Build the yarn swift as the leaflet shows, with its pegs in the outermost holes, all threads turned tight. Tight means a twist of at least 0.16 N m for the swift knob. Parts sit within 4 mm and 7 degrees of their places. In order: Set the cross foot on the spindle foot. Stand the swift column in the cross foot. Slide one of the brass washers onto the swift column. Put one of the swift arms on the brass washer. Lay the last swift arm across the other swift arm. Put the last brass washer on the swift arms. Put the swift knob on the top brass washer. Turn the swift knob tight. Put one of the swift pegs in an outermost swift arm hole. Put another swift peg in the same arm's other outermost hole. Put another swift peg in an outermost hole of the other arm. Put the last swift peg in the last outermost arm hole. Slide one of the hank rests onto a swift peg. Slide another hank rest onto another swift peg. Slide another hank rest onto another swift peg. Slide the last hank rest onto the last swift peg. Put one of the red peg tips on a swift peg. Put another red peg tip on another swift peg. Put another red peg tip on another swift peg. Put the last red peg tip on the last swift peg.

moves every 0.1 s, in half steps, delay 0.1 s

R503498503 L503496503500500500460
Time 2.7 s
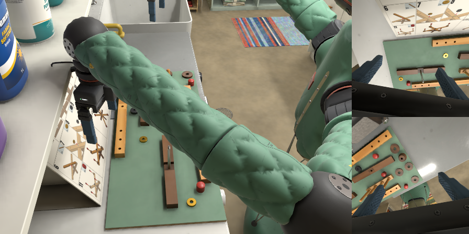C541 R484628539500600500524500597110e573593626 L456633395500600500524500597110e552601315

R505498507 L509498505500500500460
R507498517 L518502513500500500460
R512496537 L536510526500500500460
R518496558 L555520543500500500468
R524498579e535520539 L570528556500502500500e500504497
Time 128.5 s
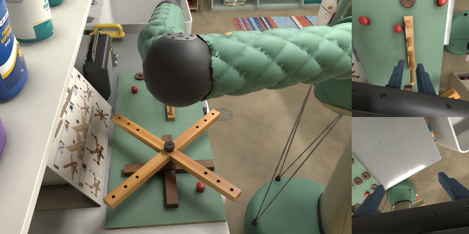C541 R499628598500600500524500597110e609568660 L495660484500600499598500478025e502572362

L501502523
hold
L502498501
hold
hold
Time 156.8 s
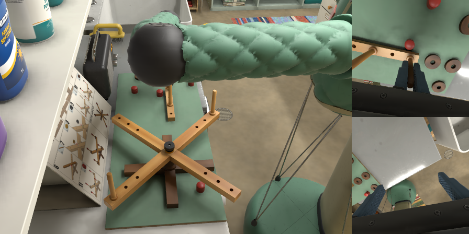C541 R499628597500600500524500597110e609568660 L493674501500600500493500600011e494577382

L482426466e513468467
L466430441e521472446
L454442422e527484430
L446450413e529490427
L446462407e531500426
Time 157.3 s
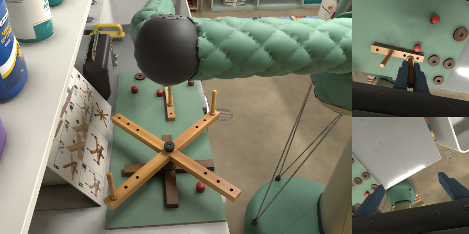C541 R499628597500600500524500597110e609568660 L487658491500600500493500600011e500569369

L443468407e531502431
L443474407e531506434
L443476405e531506440
L444478406e532506443
L443484405e531510447
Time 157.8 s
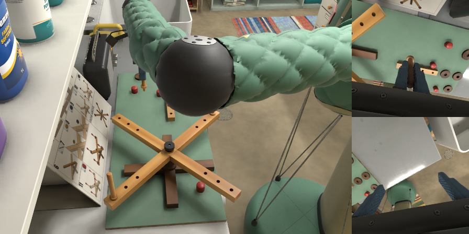C541 R499628597500600500525500597110e609568660 L472650467500600500493500600011e510568349

L446492410e524512460
L449498418
L460510436
L471520451
L484522473
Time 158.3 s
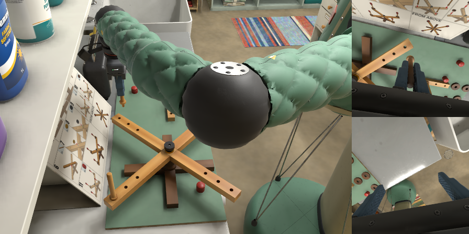C541 R499628597500600500525500597110e609568660 L458649445500600500493500600011e518571335

L495516488
L501508498
hold
hold
hold
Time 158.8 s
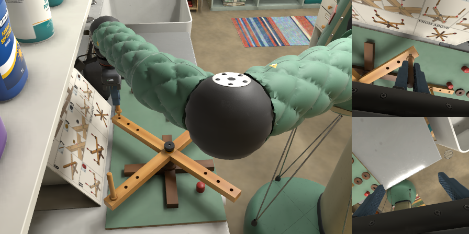C541 R499628597500600500524500597110e609568660 L456653442500600500493500600011e519573334

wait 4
L503502500
L502508501
L500512500
L501512498
L501510498
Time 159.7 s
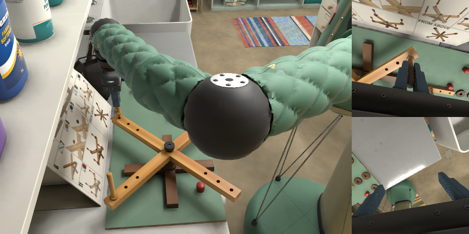C541 R499628597500600500524500597110e609568660 L456655442500600500493500600011e519574334

L501510498e489504512
L503510500e489502512
L503510500e489506512
L503508500e489510512
L501506498e491508511
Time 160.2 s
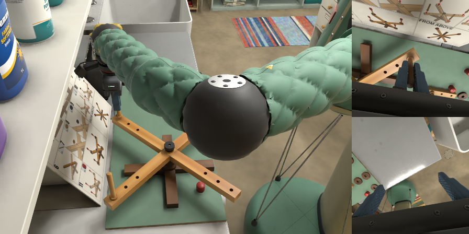C541 R499628597500600500524500597110e609568660 L456659442500600500493500600011e518574335

Le490502515
hold
hold
hold
L503498500500500500513
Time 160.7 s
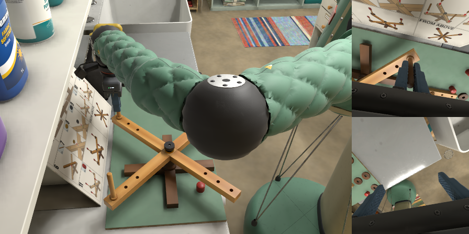C541 R499628597500600500524500597110e609568660 L456660442500600500493500600011e518574335

hold
hold
L501498498
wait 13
L503484500
L503468500
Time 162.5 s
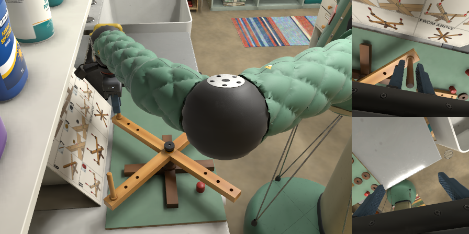C541 R499628597500600500524500597110e609568660 L456660442500600500493500600024e518574335

L503442500
L503424500
L510422506e498474509
L521434516e495474512
L542462537e486482522
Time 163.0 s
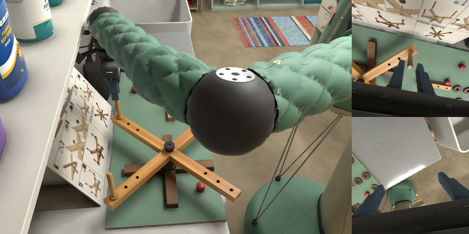C541 R499628597500600500524500597110e609568660 L457646442500600500493500600024e520570334

L562492557500500500503e477492533
L575518569e470500540
L581534574e464506551
L581544574e461510554
L580546573e459514559
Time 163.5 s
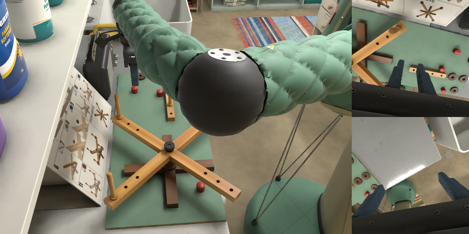C541 R499628597500600500524500597110e609568660 L472645457500600500493500600027e516567340

L577544567e460514561
L572542560e463514561
L562536551
L548528542
L532518528
